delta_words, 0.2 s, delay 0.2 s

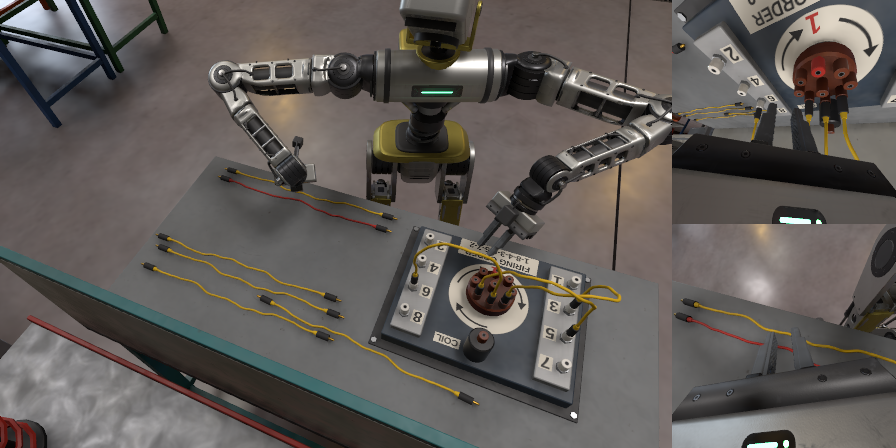R -163 935 862, -6 79 61, 100 0 10, 21. L 305 853 552, -48 83 -29, 52 0 -85, 21. Base. Camera 1033, -4 80 59, 100 5 0

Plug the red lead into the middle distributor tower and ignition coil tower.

R left 103 down 19 away 51 tipaway 3 ccw 21 tipleft 1 open 3 L left 60 down 1 away 19 tipaway 1 cw 3 tipright 1 open 12 B500500500
